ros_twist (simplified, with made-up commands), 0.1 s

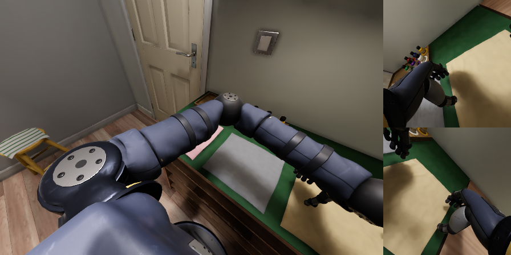R 465 -332 60, 0 0 -100, 97 22 0, 62, tips 15 9 125, 21 85 125, 4 86 125, -12 86 122, -28 88 110. L 463 -127 60, -1 0 -100, -98 -17 0, 62, tips 15 -8 124, 21 -85 125, 4 -86 125, -13 -86 122, -28 -88 109. Base. Camera 110 54 490, 52 47 -72, 67 -74 0

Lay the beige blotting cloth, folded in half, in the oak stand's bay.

right_twist: {linear: {x: -0.001, y: -0.002, z: -0.086}, angular: {x: 0.00, y: 0.00, z: 0.00}}
right_gripper: {position: 0.062}
right_thumb: {thumb_x: 0.000, thumb_y: 0.000, thumb_z: 0.000}
right_index: {index_x: 0.000, index_y: 0.000, index_z: 0.000}
right_middle: {middle_x: 0.000, middle_y: 0.000, middle_z: 0.000}
right_ring: {ring_x: 0.000, ring_y: 0.000, ring_z: 0.000}
right_little: {little_x: 0.000, little_y: 0.000, little_z: 0.000}
left_twist: {linear: {x: 0.008, y: 0.004, z: -0.083}, angular: {x: 0.00, y: 0.00, z: 0.00}}
left_gripper: {position: 0.062}
left_thumb: {thumb_x: 0.000, thumb_y: 0.000, thumb_z: 0.000}
left_index: {index_x: 0.000, index_y: 0.000, index_z: 0.000}
left_middle: {middle_x: 0.000, middle_y: 0.000, middle_z: 0.000}
left_ring: {ring_x: 0.000, ring_y: 0.000, ring_z: 0.000}
left_little: {little_x: 0.000, little_y: 0.000, little_z: 0.000}
cmd_vel: {linear: {x: 0.000, y: 0.000}, angular: {z: 0.00}}
